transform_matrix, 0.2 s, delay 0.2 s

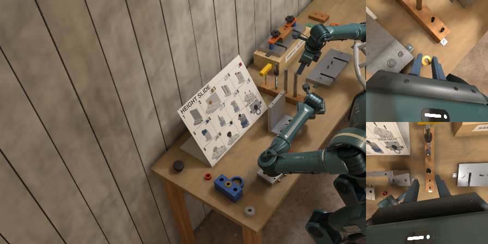R 462 -176 220, 31 6 -95, 19 -98 0, 42. L 366 -78 77, 28 -44 -85, -84 -55 0, 24. Base. Camera -235 1193 1531, 52 -46 -72, -77 -62 -15
right matrix: 0.930 0.191 0.313 0.462 0.183 -0.982 0.057 -0.176 0.318 0.004 -0.948 0.220; gripper: 0.042
left matrix: 0.465 -0.838 0.285 0.366 -0.711 -0.545 -0.445 -0.078 0.528 0.004 -0.849 0.077; gripper: 0.024
base: 0.000 0.000 0.000

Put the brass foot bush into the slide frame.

right matrix: 0.930 0.192 0.313 0.462 0.184 -0.981 0.057 -0.176 0.318 0.004 -0.948 0.220
left matrix: 0.626 -0.675 0.390 0.423 -0.575 -0.738 -0.354 -0.013 0.527 -0.002 -0.850 0.075; gripper: 0.000
